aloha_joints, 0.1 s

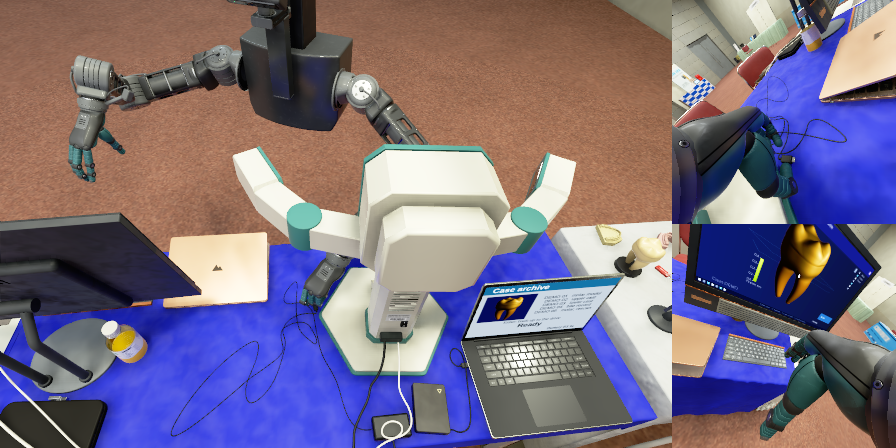R joints 65 56 -34 109 62 -98 35, 552 -317 976, 0 0 -100, 100 0 0, 96, tips 15 -12 123, 21 106 124, 4 106 125, -13 107 122. L joints 45 59 -48 98 61 -55 13, 608 302 730, 5 -3 -100, -94 34 -6, 17, tips 17 -25 106, 17 -69 108, 6 -43 74, -10 -40 66. Torso joints 147. Base. Camera 1053 489 1624, -61 -19 -77, -33 94 3
[0.790, 1.023, -0.842, 1.719, 1.067, -0.956, 0.227, 0.17, 0.017, -0.025, 0.106, 0.017, -0.069, 0.108, 0.006, -0.043, 0.074, -0.010, -0.040, 0.066, 1.132, 0.985, -0.592, 1.906, 1.077, -1.711, 0.607, 1.00, 0.015, -0.012, 0.123, 0.021, 0.106, 0.124, 0.004, 0.106, 0.125, -0.013, 0.107, 0.122, 0.147, 0.000, 0.000, 0.000]

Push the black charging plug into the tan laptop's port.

[0.803, 0.993, -0.846, 1.659, 1.059, -0.949, 0.202, 0.18, 0.017, -0.025, 0.106, 0.017, -0.069, 0.108, 0.006, -0.044, 0.075, -0.010, -0.040, 0.066, 1.131, 0.986, -0.591, 1.907, 1.078, -1.710, 0.607, 1.00, 0.015, -0.012, 0.123, 0.021, 0.106, 0.124, 0.004, 0.106, 0.125, -0.013, 0.107, 0.122, 0.147, 0.000, 0.000, 0.000]
